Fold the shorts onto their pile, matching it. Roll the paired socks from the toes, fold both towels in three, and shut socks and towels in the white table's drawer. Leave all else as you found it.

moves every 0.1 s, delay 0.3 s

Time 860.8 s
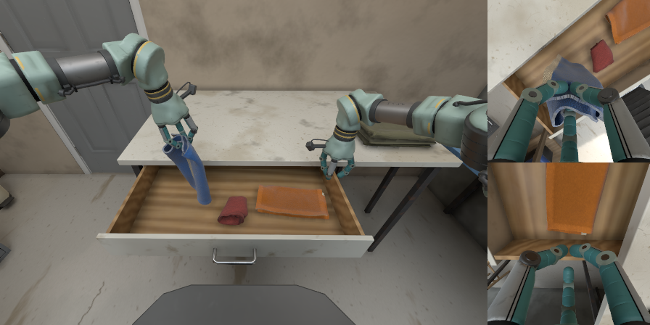C540 R574623378500600500551500586021t500490647i509505647m469518647e598545314 L460589381516597518597488480010t500511647i510496647m484494649e407533314 E500540

L523499507500525500500
L523499507501525500500
L523498507501525500500
L522498507501524500500
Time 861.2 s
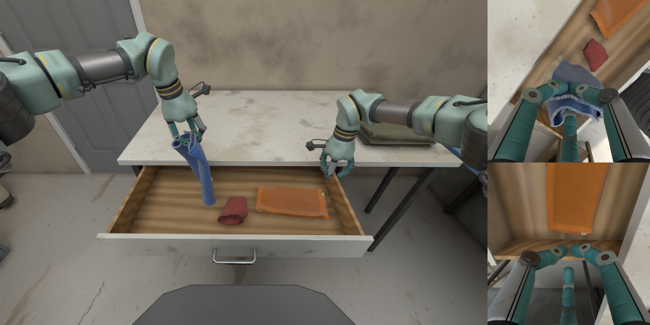C540 R574623378500600500551500586021t500490647i509505647m469518647e598545314 L467589383520597513589488456010t500511647i510496647m484494649e414533317 E500540

L522498507500523500500
L521499506500522500500
L519499506500521500500
L518499505500520500500
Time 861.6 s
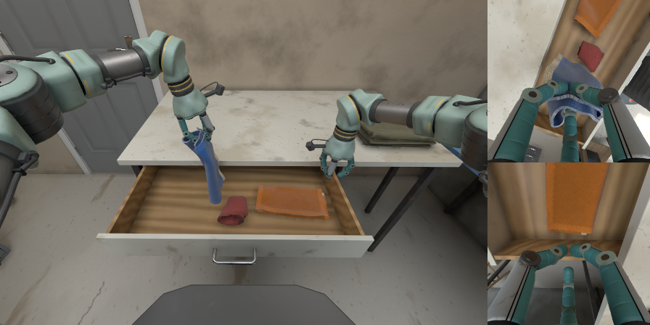C540 R574623378500600500551500586021t500490647i509505647m469518647e598545314 L474589386523597508575488435010t500511647i510496647m484495649e423534320 E500540

L515499504501518500500
L514498503500515500500
L511498502500512500500
L509498501500510500500
